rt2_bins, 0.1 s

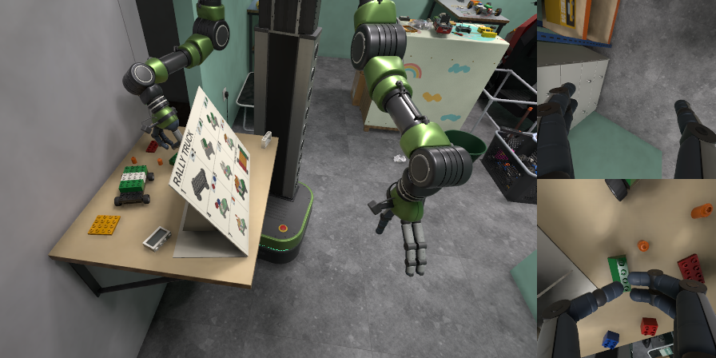R 442 -220 56, 1 -1 -100, -13 -99 1, 5, tips 0 -12 129, 12 10 130, -12 11 130. L 617 500 106, 31 16 -94, -83 -43 -34, 126, tips 0 75 145, 12 -74 147, -12 -74 147. Base. Camera 1073 328 662, -69 -22 -69, -34 94 4

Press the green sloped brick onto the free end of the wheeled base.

0 128 128 126 128 128 129 245 128 127 129 128 129 129 128 128 129 128 128 128 128 128 128 0 128 128 128 128 128 128 128 128 128 128 128 128
